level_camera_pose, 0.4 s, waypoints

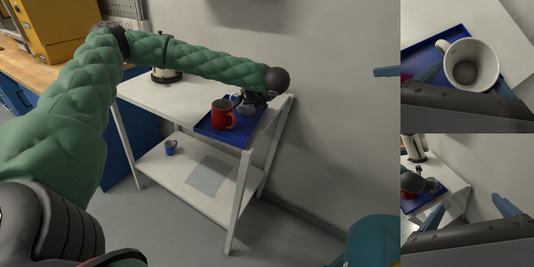R 480 160 470, -15 46 87, 89 -31 32, 110. L 194 410 701, -17 75 64, 97 0 25, 110. Camera 454, 0 63 78, 100 1 0
R620540368485546587589469532110 L548603425483575564597500525110

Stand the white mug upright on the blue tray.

R620540368485546588589468532110 L550584408483572567597500525110
